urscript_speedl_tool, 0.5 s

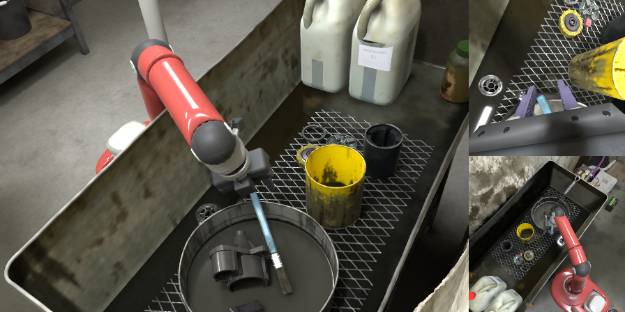R -40 749 634, 28 92 29, 95 -30 4, 42. Camera 852, -9 71 70, 99 12 0

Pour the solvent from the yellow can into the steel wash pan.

speedl(in_tool([0.018, 0.032, -0.093, 0.01, -0.08, -0.06]), a=5)
rq_move(157)
